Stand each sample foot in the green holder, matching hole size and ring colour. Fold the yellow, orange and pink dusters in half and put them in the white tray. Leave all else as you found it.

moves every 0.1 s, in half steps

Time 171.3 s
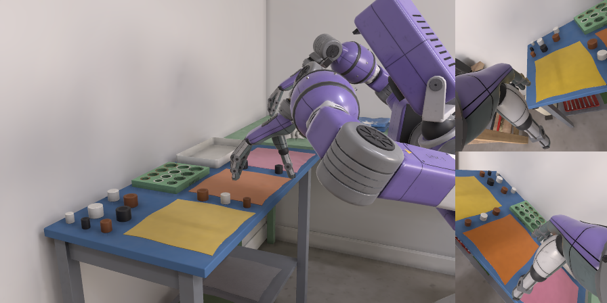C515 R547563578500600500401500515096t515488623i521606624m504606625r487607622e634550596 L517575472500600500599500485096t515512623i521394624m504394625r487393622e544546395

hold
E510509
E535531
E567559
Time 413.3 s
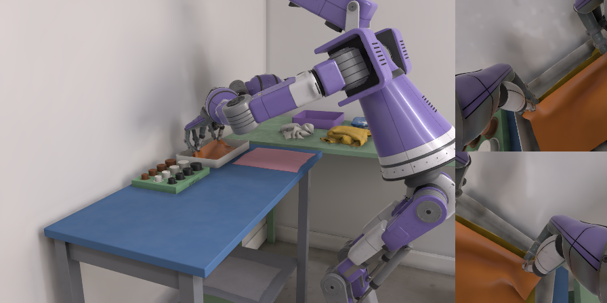C515 R484607680500600501409500542000t515531624i518544623m506545563r489543556e581554683 L469607641500600500588500452000t512453624i522446627m505439623r487449622e509559555

R488516507 L485516507
R488516507 L488516507e501496509
R490514506 L489516504
R491514505 L489512505
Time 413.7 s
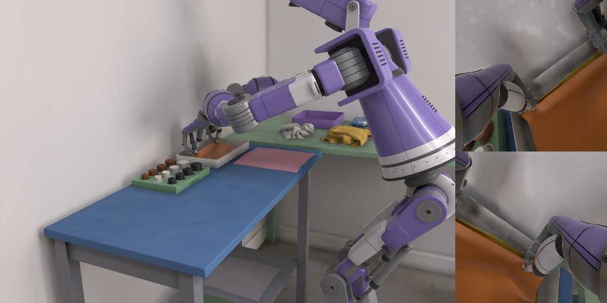C515 R482610681500600501409500542000t515531624i518544623m506545563r489543556e579555681 L467610642500600500588500452000t512453624i522446627m505439623r487449622e509559557

R491512505 L491512505
R493508504 L495508503
hold
R500500500
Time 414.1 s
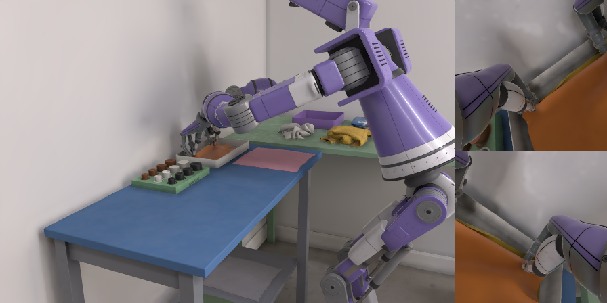C515 R481612682500600501409500542000t515531624i518544623m506545563r489543556e577555679 L465612643500600500588500452000t512453624i522446627m505439624r487449622e510559559

hold
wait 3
R495498503 L497500502
R491496505 L494498501
R488494507 L490496503
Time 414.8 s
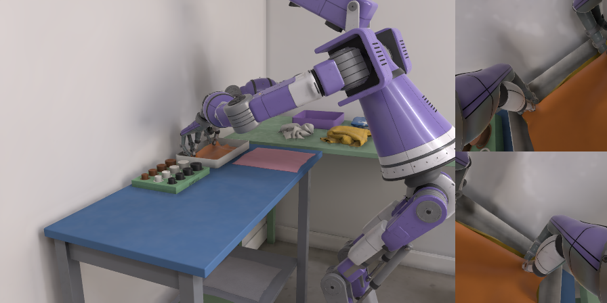C515 R480612682500600501409500542000t515531624i518544623m506545563r489543556e577555679 L465612643500600500588500452000t512453624i522446627m505439624r487449622e510559559

R488494507 L490496503
R491494508 L491496505
R494496506 L493496504
hold
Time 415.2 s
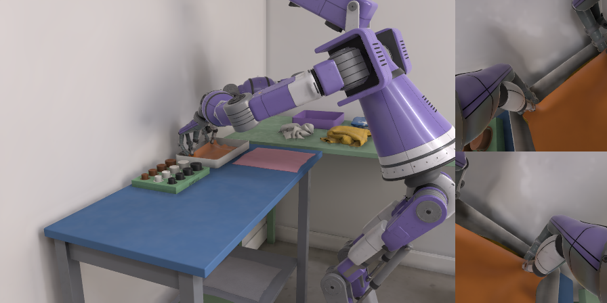C515 R478611683500600501409500542000t515531624i518544623m506545563r489543556e575554677 L463611644500600500588500452000t512453624i522446627m505439624r487449622e510558561

R498500501
hold
hold
R502500499
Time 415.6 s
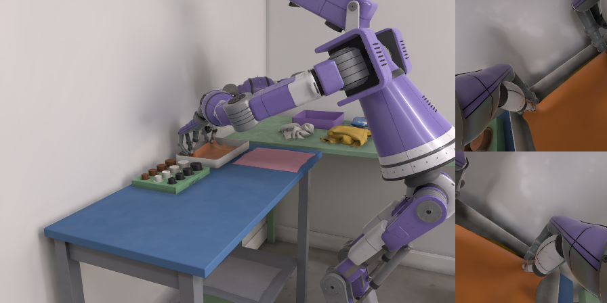C515 R477611683500600501409500542000t515531624i518544623m506545563r489543556e574554677 L463611644500600500588500452000t512453624i522446627m505439624r487449622e510558561

R503498498t501511497i501495498m500500502r501499502 Lt504492497i499509497m499500501r500497500
R505498497t500506499i499508501m500499507r501499505 L500500500t504505500i499500499r500492500
R505498497t500502500i498516502r501497507e505494509 Lt503514500i499492499m500499501r500489500
R505498497t500501500i497517501m500500506r500498507 L501498502t504516500i499489500m500499501
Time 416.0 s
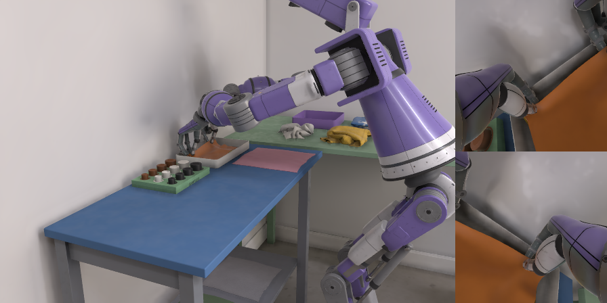C515 R478610683500600501409500542000t515534624i517554625m506544569r490540562e575553678 L463611644500600500588500452005t514461624i521442626m504438625r487440621e510558561

R505494497r500499506 L501496502t503514500i500491499
R507494496i499505500m500500502 L501494502t500506500i500497499
R507494496i500501501m500500502 L500496500t500501500i500501499
R505494497m500500502 L500494500
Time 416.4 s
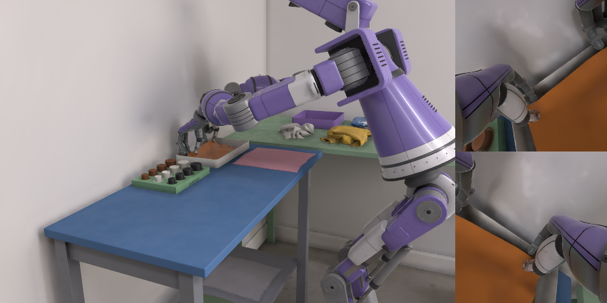C515 R480609682500600501409499542005t515533624i515562625m506544573r490540566e577553680 L463610644500600500588500452018t515470624i521437625m504438625r487437622e509558561

R503494498i500499500m500500502 L500492500i500501500
R503494498i500499500 Lt500499500
R502498499
hold
hold
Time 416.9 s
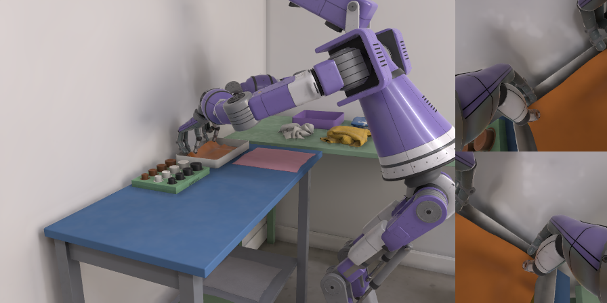C515 R480608682500600501409500542005t515533624i516562626m506544574r490540566e577553681 L463609644500600500588500452016t515469624i521437625m504438625r487437622e509558560

R500490500 L500490500
R502478499 L500478500
R504468500 L500468500
R508464498 L503464501
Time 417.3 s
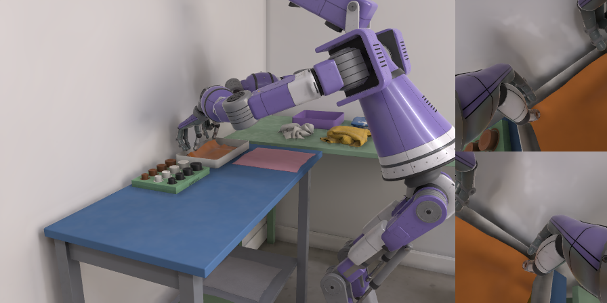C515 R481604682500600501409500542005t515533624i516561626m506544574r490540566e578551682 L463605644500600500588500452016t515469624i521437625m504438625r487437622e509556560

R520464498 L512462497
R534470498 L525466494
R546478498 L537474492
R552484497 L548480490e495496480
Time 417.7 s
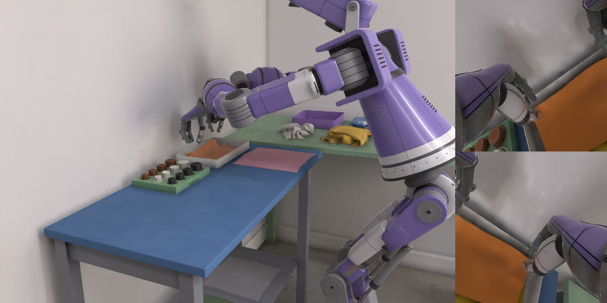C515 R487598681500600501409499542005t515533624i516561626m506544574r490540566e583550687 L468598643500600500588500452016t515469624i521437625m504438625r487437622e507555557

R552490497 L549488489e496498479
R548490499 L545488489
R546492498 L541492491
R540492497e533492520 L538492493
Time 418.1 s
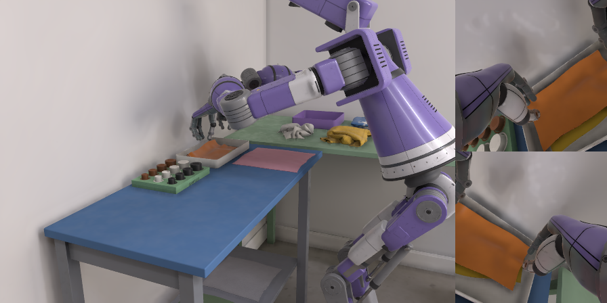C515 R498595681499600501409499542005t515533624i516561626m506544574r490540566e593550693 L478595641500600500588500452016t515469624i521437625m504438625r487437622e507555554

R532492499 L532492495
R523494500 L523494495
R513500499 L512498497
R504500500
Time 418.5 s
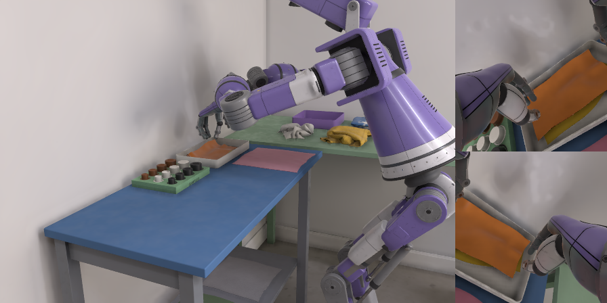C515 R503594681500600501409499542005t515533624i516561626m506544574r490540566e597549696 L483594640500600500588500452016t515469624i521437625m504438625r487437622e507555553

hold
hold
R512500497t500494500i499505500 L511500496t500506500i500494500m500494500r500494500
R526500493t500489500i499511500 L525500492t500512500i500489500m500488500r500489500
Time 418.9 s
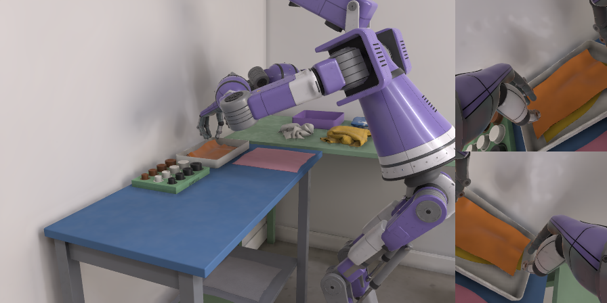C515 R505594680500600501409500542009t515530624i515564626m506544574r490540566e598549696 L485594639500600500588500452022t515471624i521434625m504435625r487434622e507555552

R539502491t500485500i499514500 L537502487t500513500i500487500m500487500r500489500
R542502489i500511500 L543502486500498500500r500491500
R550502486t500494500 L549504484
R556502485 L555502483t500502500e501506490
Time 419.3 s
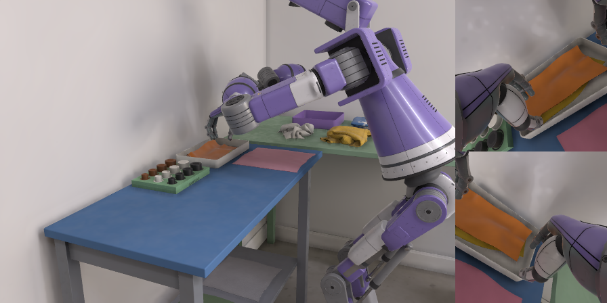C515 R515594677500600501409499542028t515517624i515576626m506544574r490540566e605550699 L495595636500600500588500452043t515482624i521424625m504424625r487423622e508558550

R562502483 L560502480e501506490
R566504481499502498500e549494515 L564504478500498500500e505510492
R569506482e552492513 L568508477
R570512481e553496510 L568510477
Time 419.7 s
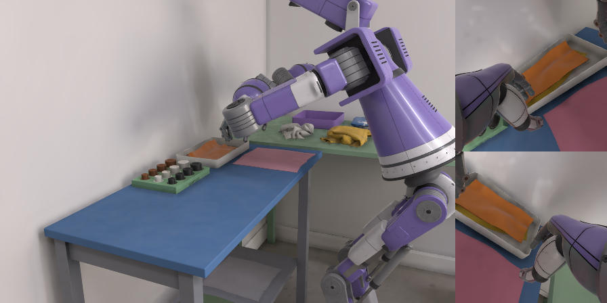C515 R530596674500600501410499543029t515517624i515577626m506544574r490540566e616549702 L509596632499600501588501453044t515483624i521423625m504424625r487423622e509560548

R570518481 L568516477499498498500
R569520482500502500500 L566520478
R566522481 L564524478
R564526482 L560526480
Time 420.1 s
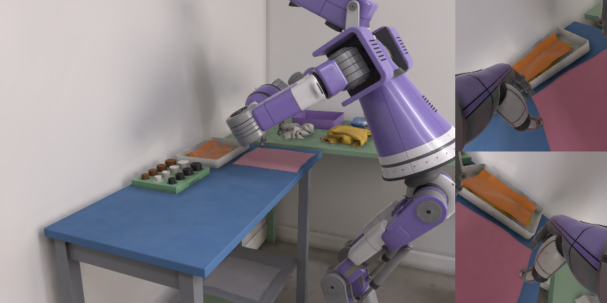C515 R544600670499600501410499544029t515517624i515577626m506544574r490540566e628549703 L523600627500600501589501454044t515483624i521423625m504424625r487423622e511565548

R556530485499500498500 L555530483
R550534486 L549532484499498498500e513522506
R533536489 L532536488
R520540495500502500500 L519540493
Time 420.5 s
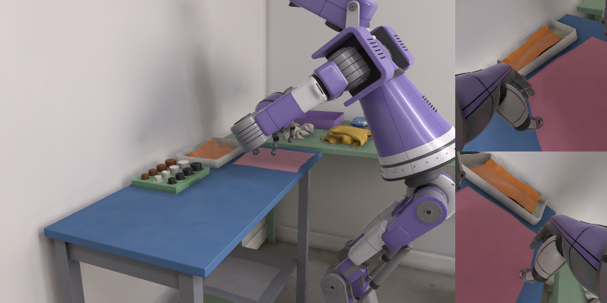C515 R553607667500600500410500544029t515517624i515577626m506544574r490540566e636550702 L532607624500600500589500455044t515483624i521423625m504424625r487423622e514571549

R508538498 L508538498
R502532499 L503532501
R500520500 L500518500
R500506500e497496502
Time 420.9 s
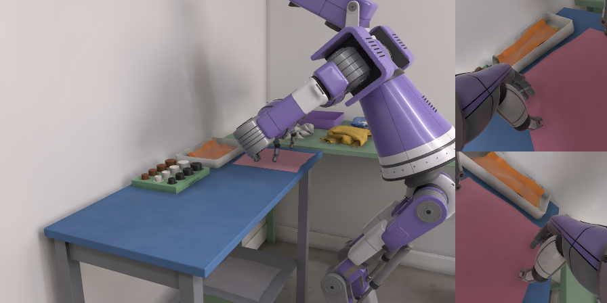C515 R554613667500600500411500545029t515517624i515577626m506544574r490540566e637553701 L532613624500600500589500455044t515483624i521423625m504424625r487423622e516573548

hold
hold
R500506500 L500506500
R500512500 L500514500
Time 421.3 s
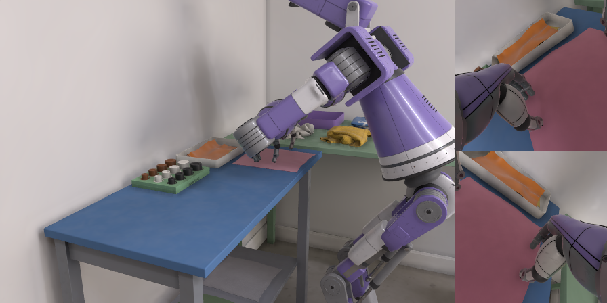C515 R554614667500600500410500545029t515517624i515577626m506544574r490540566e636553701 L533614624500600500589500455044t515483624i521423625m504424625r487423622e516574548

R500516500 L500516500
R500514500 L500514500
R500508500 L500508500
hold
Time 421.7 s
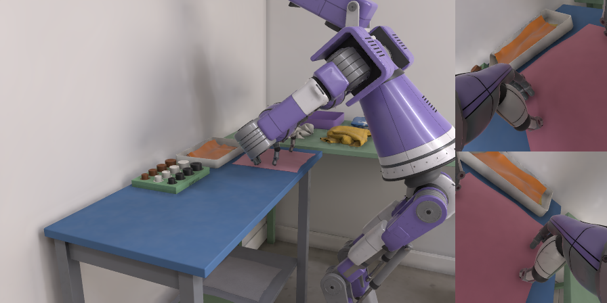C515 R554616667500600500410500545029t515517624i515577626m506544574r490540566e636554701 L533616624500600500589500455044t515483624i521423625m504424625r487423622e517575547

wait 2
R500502500 L500502500
R500504500 L500504500
R500506500 L499504498
R500506500 L499504498
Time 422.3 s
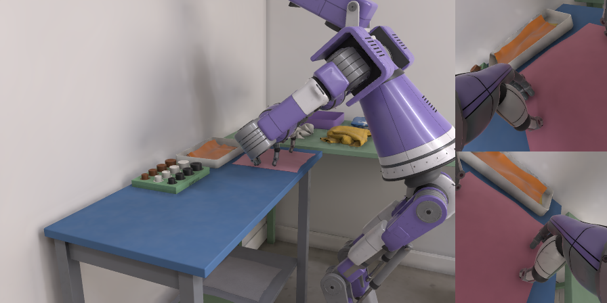C515 R554617667500600500410500545029t515517624i515577626m506544574r490540566e636554701 L532616624500600500589500455044t515483624i521423625m504424625r487423622e517575547

R500506500 L500506500
L500506500
L500506500m500499500
hold
hold
Rt501501500i500500499 L500504500m500499501
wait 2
Lm500498501
hold
Ri500500501
Rt501505500i500496501 Lt500495500i500504500m500504500r500505500
hold
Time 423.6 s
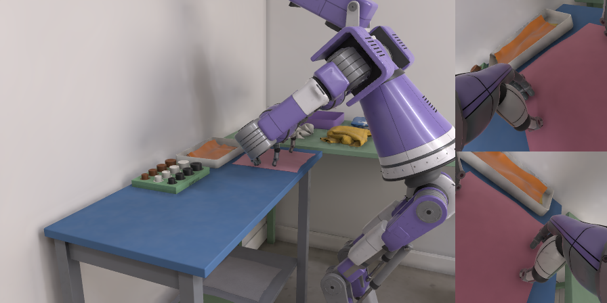C515 R554617667500600500410500544028t514517624i515576625m506544574r490540566e636554701 L532617624500600500589500455044t515483624i521424625m504424625r487424622e517575547

Ri500495500 Li500505500m500505500r500505500
R501504502t500501500i500494500 Lt500496500i500504500r500505500
Ri500493500 Lt500496500i500504500m500500501r500505500
Ri500493500 Lt500496500i500504500r500505500
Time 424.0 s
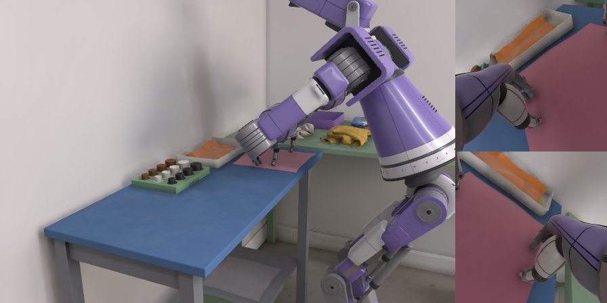C515 R554617667500600500410500544027t515517624i515573626m506544574r490540566e636554701 L532617624500600500589500455037t515479624i521430625m504425625r487431622e517575547

Ri500492499 Lt500495500i500504500r500505500
R502506499i500491499 Lt500495500i500504500r500505500
Ri501491499 L502504499t500495500i500504500r500505500
Rt501500500i501493500 Lt500494500i500504500r500505500
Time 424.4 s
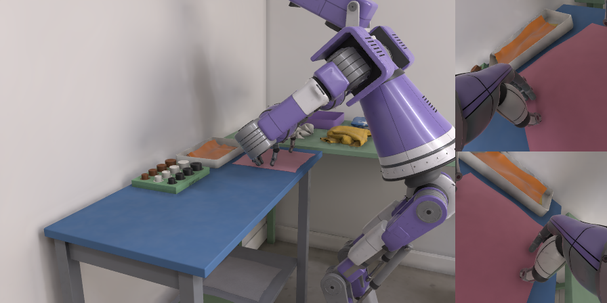C515 R554617667499600500410499545023t514517624i515567626m506544574r490540566e636554701 L532616624500600500589500455030t515475625i521434625m504425626r487437622e517575547

Ri501493500 Lt500494500i500504500r500505500
Ri501492499 Lt500494500i500505500r500505500
Rt500503500i500494499 Lt500494499i500505500m500500499r500505500
Rt500508499i501490497m500500499r500500499 Lt500493499i500505500r500505500
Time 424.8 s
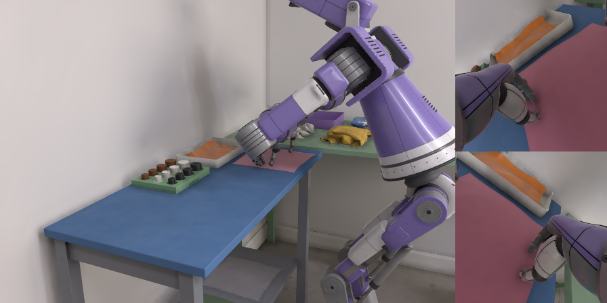C515 R554617667499600501411499545022t515517624i515565627m506544574r490540566e636554701 L532616624500600500589500455024t515471625i521439625m504424626r487443622e517575547

Rt501513498i502486496m500500497r500500497 Lt500493499i500505500m500501500r500505500
Rt501512498i503486496 Lt500498499i500505500m500500501r500505500
R501506502m500500497r500500497 Li500506500r500506500
Rt500508499i500495499m500500497r500500497 Li500507499m500499500r500505500
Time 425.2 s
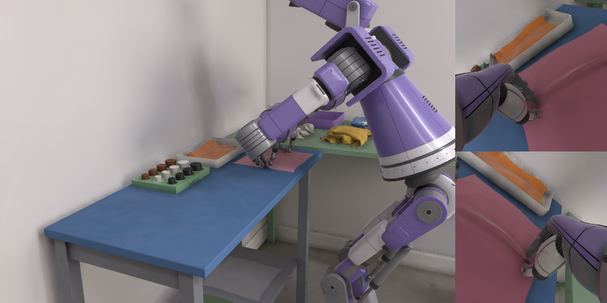C515 R554617667500600500410500545006t516526623i518551623m506544571r490540563e636554701 L532616624500600500589500455019t515468624i521443626m504425626r487450622e517575547

Rm500500497r500500497 Li500508499
Rt500507499i500497500m500500497r500500497 Lt500498499i500505498m500502499r500491500
Rt500508499i500497500m500500497r500500497 L502504499t501493498i499507497m500503499
Rt500509498i500497499m500500497 Lt501489497i499508496m500504499
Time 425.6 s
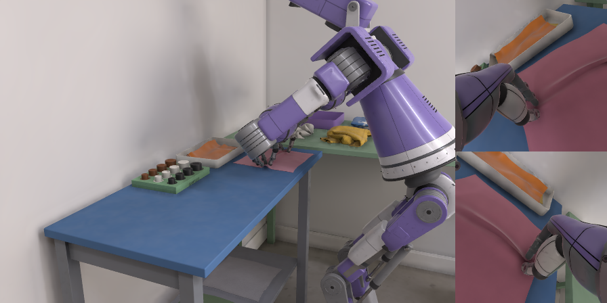C515 R554617666500600500410500544003t515528624i517548623m506544567r490540559e636554701 L532617624500600500589500455015t515467624i521449625m504425625r487446622e517575547

Rt500509498i500496499m500500497r500501498
Rt501509498i501496499m500500497r500501498 L498504501i500503499
Rm500501498
Ri501496499m500501498r500501499 Lm500501500
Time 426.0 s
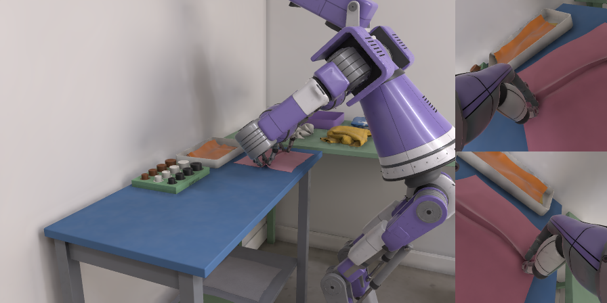C515 R554617666500600500410500544001t515530623i518546623m506544564r490541557e636554701 L533617624500600500589500455007t516462622i521452624m504428624r487443622e517575547

Rt500509498 L500504500
Ri500496499r499501499 Li500503499
Rt500510498r499501499 L500504500
R499504503t501510498
Ri501496499r500501500
Rt501511498
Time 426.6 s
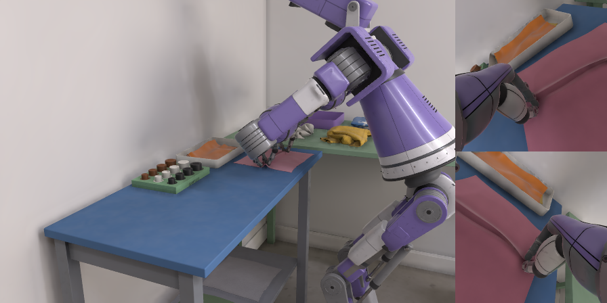C515 R554617666500600500410500544000t515531624i518546624m506545562r489543556e636554701 L532617624500600500589500455006t515462622i521452624m504429624r487443622e518575547

Ri501495498 Lt501495499
Ri501494498
Rt501511497 L500506500
Li499504499m500501501r500501500
Rt502513497i501492496 L500504500
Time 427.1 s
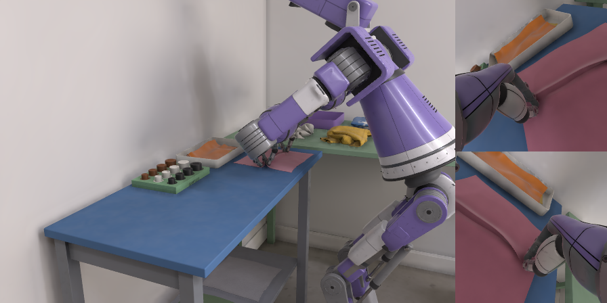C515 R554617667500600500410500544000t515534623i519543623m506545562r490543556e636554701 L532617624500600500589500455006t515462623i521452624m504429624r487443622e518575547

Rt501510498
Lt501494498m500502500
Lr500501500
hold
hold
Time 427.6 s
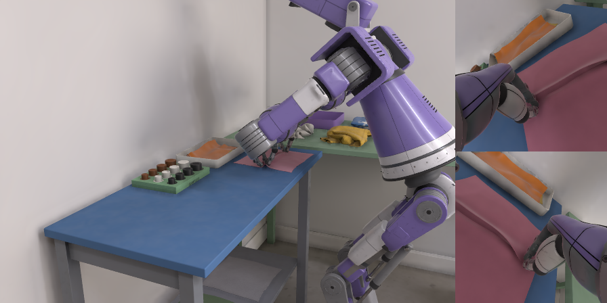C515 R554617666500600500410500545000t515534624i519544623m506545562r489543556e636554701 L532617624500600500589500455006t515462623i520452625m504429624r487444622e518575547

L500498500t501496499i500501499m500501500r500498500
L500494500t500506501i501489502m500498501r500490500
L498488501500498500500t500517502i501480502m500495501r500486500
L497486502t500521502i501477501m500494501r500483500
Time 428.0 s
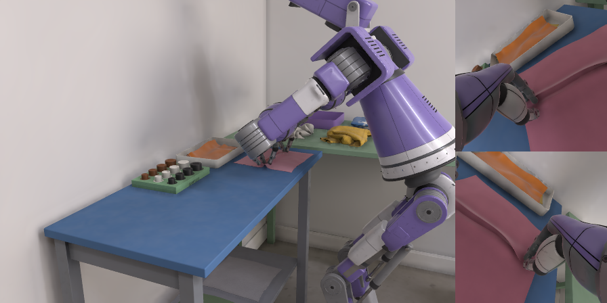C515 R554617666500600500410500544000t514534624i519544623m506545562r489543556e636554701 L532615624500600500590500456024t515471624i521438626m504426625r487433622e517575547

L497486502i500483499r500487500
L496488500t500508500i500489499m500498500
L496488500
L494488501
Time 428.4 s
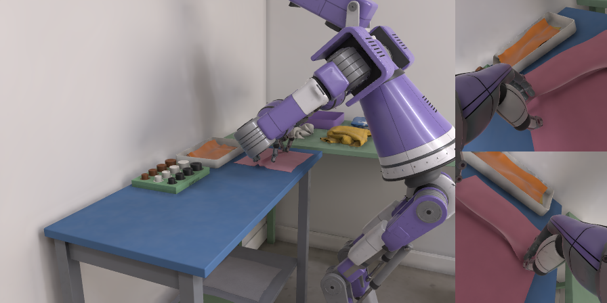C515 R554617666500600500410500545000t514534624i519544623m506545562r490543556e636554701 L531612624500600500590500456044t515483625i521424625m504424625r487423622e517574547

hold
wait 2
Lt500501500i499498500
Lt500507501i498491502m500510495r500505498
L500500500t500517501i496481501m501523480r501520487
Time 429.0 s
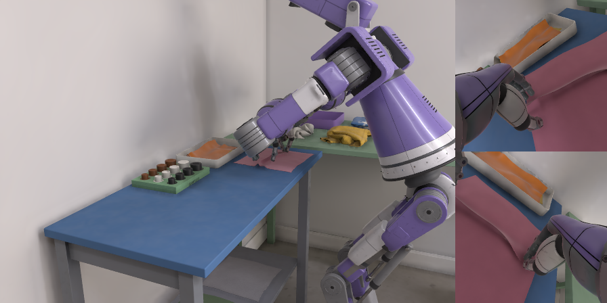C515 R554617666500600500410500545000t514534624i519544623m506545562r490543556e636554701 L531612624500600500590500456046t515485625i520420626m504426624r487424622e516574547

Lt500525499i495477499m502530462r502536465
Lt500522497i496481496m502522458r502529456
Lm501509471r502514460
hold
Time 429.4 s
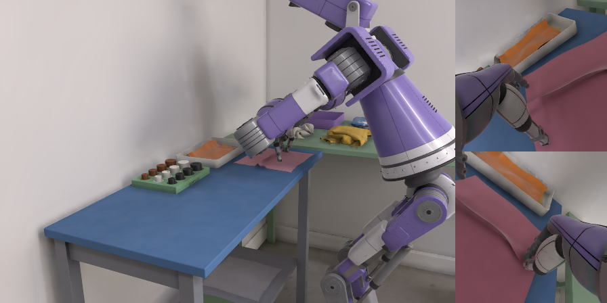C515 R554617666500600500410500545000t514534624i519544623m506545562r489543556e636554701 L531612624500600500590500456069t515510623i515396624m506456579r490460576e516574547

Li500498500m500500495
Lr500500497
hold
hold
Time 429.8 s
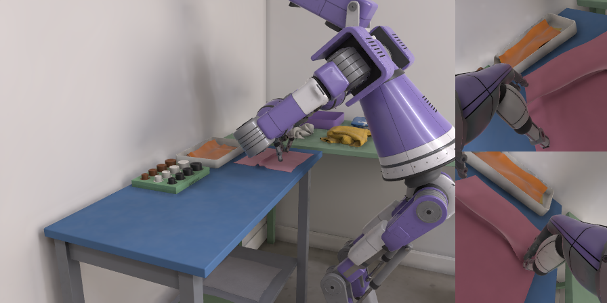C515 R554617666500600500410500545000t514534624i519544623m506545562r489543556e636554701 L531612624500600500590500456071t515512623i515394624m506456574r490459566e516574547

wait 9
Lt500489502i499505502
Lt500483502i499510502
L498502501t501483501i500511501
Lt500488500i500510500
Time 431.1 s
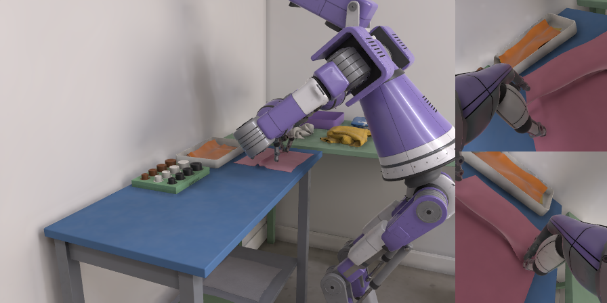C515 R554617666500600500410500545000t514534624i519544623m506545562r489543556e636554701 L531612624500600500590500456049t515495624i515406627m506456574r490459566e516574547

Lt500489500
Lt500491500i500508499
Lt500493500i500511500
Li500511500
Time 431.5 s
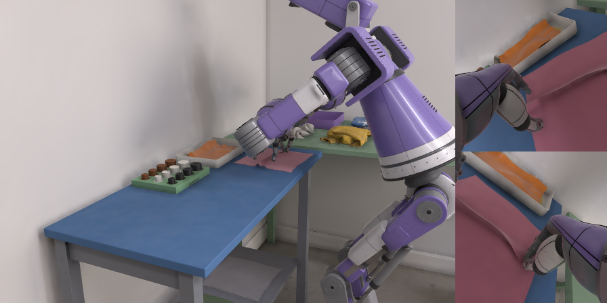C515 R554617666500600500410500545000t514534624i519544623m506545562r490543556e636554701 L531612624500600500590500456033t515485624i515418625m506456574r490459566e516574547

Lt500496500i500503500r500500499
Lt500501500i500501500r500501500
Lt500501500i500503500
Lt500497499i500508499m500500499r500500499
Lt500499500i500501500m501500500r500499500
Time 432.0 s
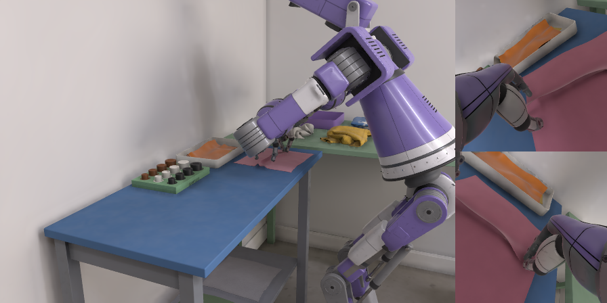C515 R554617666500600500410500545000t514534624i519544623m506545562r490543556e636554701 L531612624500600500590500456029t515484624i515423625m506456574r490460566e516574547

L501502502i500499500m500500501
Lt500502500m500500501r500500501
L499504503t500501500
L499504503
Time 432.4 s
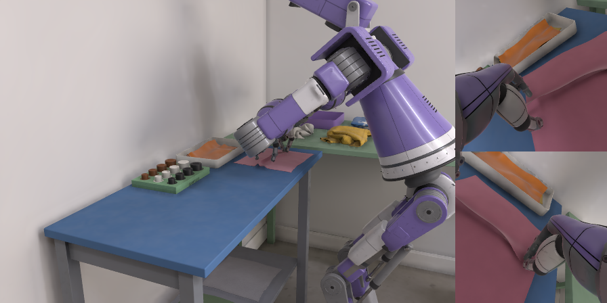C515 R554617666500600500410500545000t514534624i519544623m506545562r489543556e636554701 L531612624500600500590500456029t515484624i515423625m506456574r490460566e517574547

L499504503
L499504503
L499506503
L499506503
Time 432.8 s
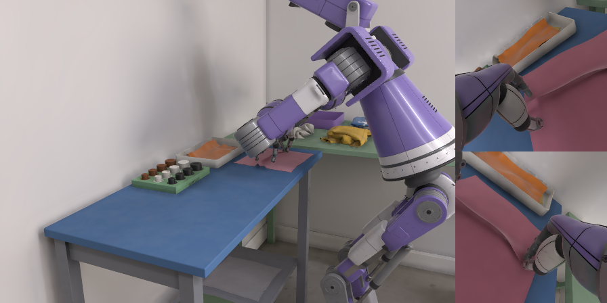C515 R554617666500600500410500545000t514534624i519544623m506545562r489543556e636554701 L531613624500600500590500456029t515484624i515423625m506456574r490460566e517574548

L499506503
L498506501
L498506501
hold
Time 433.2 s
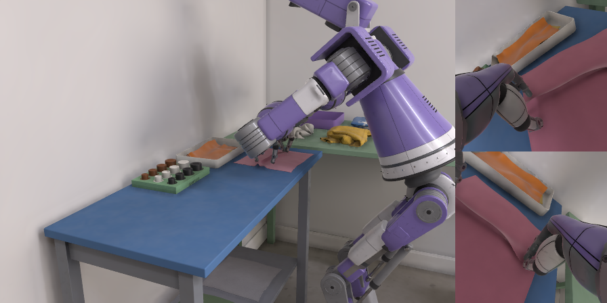C515 R554617666500600500410500545000t514534624i519544623m506545562r490543556e636554701 L531614625500600500590500456029t515484624i515423625m506456574r490460566e517575547

L500504500
L500506500
hold
L501504502
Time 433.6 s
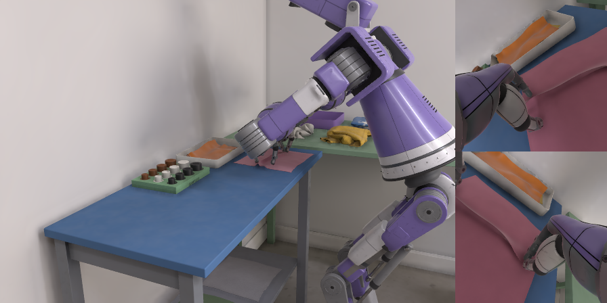C515 R554617666500600500410500545000t514534624i519544623m506545562r490543556e636554701 L531615625500600500590500456029t515484624i515423625m506456574r490460566e517575547

L501504502
hold
L498502501
hold
hold
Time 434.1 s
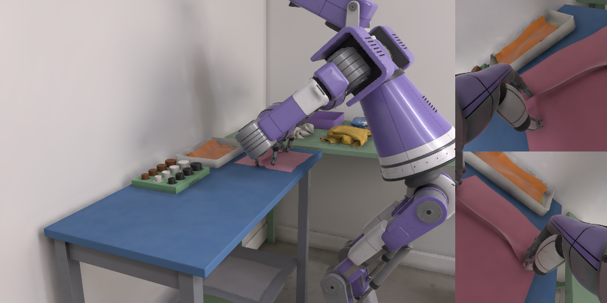C515 R554617666500600500410500545000t514534624i519544623m506545562r490543556e636554701 L531616625500600500590500456029t515484624i515423625m506456574r490460566e518575547

hold
L500504500
hold
L500506500
L498506501
